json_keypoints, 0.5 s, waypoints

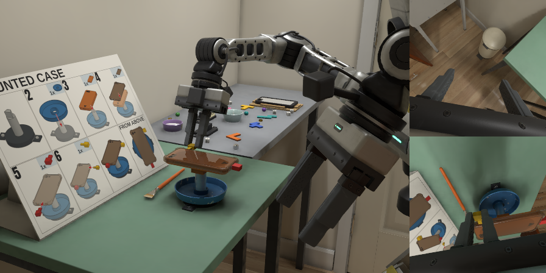R 481 -181 901, 20 37 -91, -88 47 -1, 15. L 370 351 1000, 53 5 -85, 9 -100 0, 82. Base. Camera 504 858 1265, -4 -95 -32, -100 4 2
{"right": {"points": [456.9, -225.6, 1010.1, 496.4, -189.4, 901.3, 465.5, -173.1, 901.1]}, "left": {"points": [306.5, 345.2, 1101.4, 374.7, 299.7, 1000.0, 365.6, 401.7, 999.8]}, "base": [0.0, 0.0, 0.000]}

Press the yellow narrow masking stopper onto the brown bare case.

{"right": {"points": [461.4, -218.5, 1011.1, 499.7, -181.5, 902.4, 471.5, -166.6, 902.2]}, "left": {"points": [306.4, 345.2, 1101.5, 374.7, 299.7, 1000.0, 365.5, 401.7, 999.8]}, "base": [-0.1, 0.0, 0.000]}
